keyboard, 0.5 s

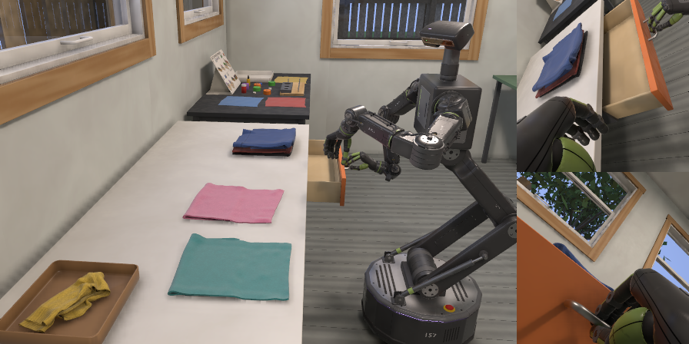R 433 819 2090, -92 36 15, -36 -93 2, 0, tips 16 38 123, 21 50 125, 4 51 123, -12 53 122, -28 51 110. L 309 621 1655, -7 100 -3, 29 0 -96, 50, tips 15 -14 124, 21 -79 125, 4 -80 125, -12 -79 122, -27 -82 109. Base. Camera 1534, 0 38 93, 100 0 0

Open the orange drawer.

R> d37 s4 L> x1
